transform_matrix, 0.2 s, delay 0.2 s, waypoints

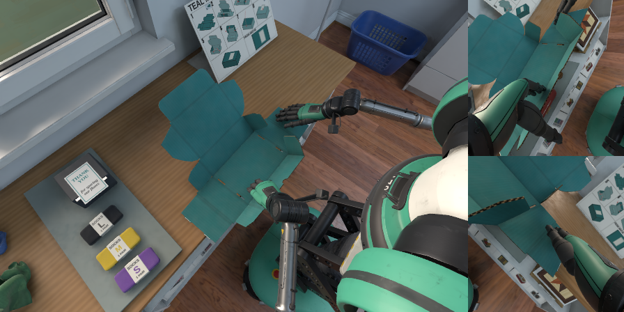R 362 -260 775, -5 -2 -100, 97 25 -5, 30, tips 56 104 74, 27 144 96, 5 154 102, -18 145 97, -40 123 85. L 287 68 811, -12 5 -99, -86 49 13, 96, tips 15 12 123, 21 -103 125, 4 -107 126, -13 -107 122, -28 -105 102. Base. Camera 248 317 1545, 27 -37 -89, -77 -64 3
right matrix: -0.248 0.968 -0.045 0.362 0.969 0.247 -0.019 -0.260 -0.007 -0.048 -0.999 0.775; gripper: 0.030; thumb: 0.056 0.104 0.074; index: 0.027 0.144 0.096; middle: 0.005 0.154 0.102; ring: -0.018 0.145 0.097; little: -0.040 0.123 0.085
left matrix: -0.496 -0.860 -0.116 0.287 -0.868 0.494 0.054 0.068 0.011 0.127 -0.992 0.811; gripper: 0.096; thumb: 0.015 0.012 0.123; index: 0.021 -0.103 0.125; middle: 0.004 -0.107 0.126; ring: -0.013 -0.107 0.122; little: -0.028 -0.105 0.102
base: 0.000 0.000 0.000

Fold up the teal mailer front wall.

right matrix: -0.223 0.971 -0.085 0.339 0.975 0.222 -0.019 -0.255 0.000 -0.087 -0.996 0.770; gripper: 0.015; thumb: 0.055 0.104 0.074; index: 0.027 0.143 0.097; middle: 0.006 0.141 0.114; ring: -0.018 0.145 0.098; little: -0.041 0.121 0.087
left matrix: -0.526 -0.843 -0.114 0.279 -0.850 0.523 0.058 0.074 0.011 0.127 -0.992 0.811; index: 0.022 -0.107 0.124; ring: -0.012 -0.107 0.122; little: -0.029 -0.106 0.101
